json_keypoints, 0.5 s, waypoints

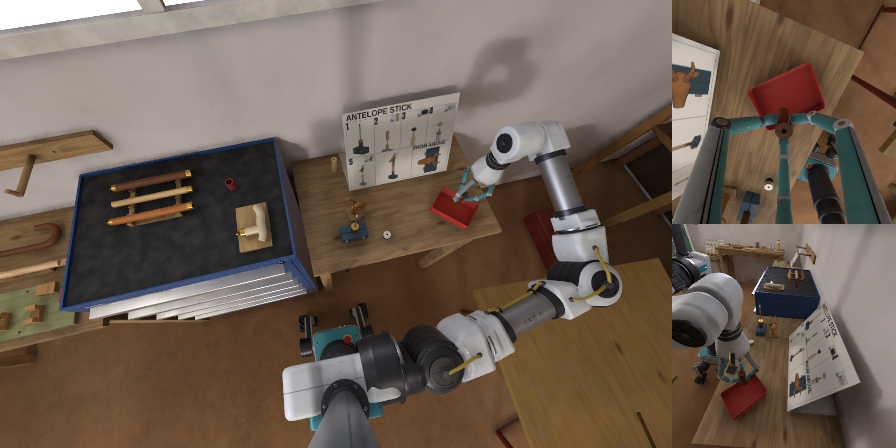R 504 -522 924, 0 1 -100, -99 12 1, 19, tips 0 -15 199, 13 9 199, -14 8 199. Base. Camera 184 -21 1712, 35 -6 -93, -18 -98 -1
{"arm": {"points": [504.1, -523.2, 1044.3, 522.7, -524.7, 924.2, 484.4, -519.9, 924.4], "thumb": [0.0, -15.5, 198.7], "index": [13.5, 8.6, 199.0], "middle": [-13.6, 7.6, 199.2]}, "base": [0.0, 0.0, 0.000]}

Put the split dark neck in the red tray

{"arm": {"points": [504.7, -541.7, 1022.1, 516.5, -543.9, 902.2, 493.2, -539.9, 902.1], "thumb": [0.0, -2.8, 194.7], "index": [-4.2, -0.9, 192.0], "middle": [3.6, -3.1, 192.2]}, "base": [0.1, 0.1, 0.000]}
